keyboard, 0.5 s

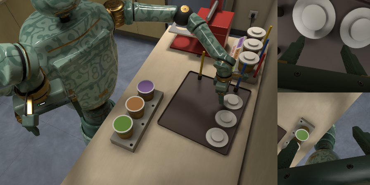R -265 465 306, 0 100 0, -91 0 -43, 110. L 329 866 660, 16 98 -8, -50 1 -87, 74. Base. Camera 936, -8 77 64, 99 11 0

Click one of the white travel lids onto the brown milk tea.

L> d42 f10 w5 k1 q3
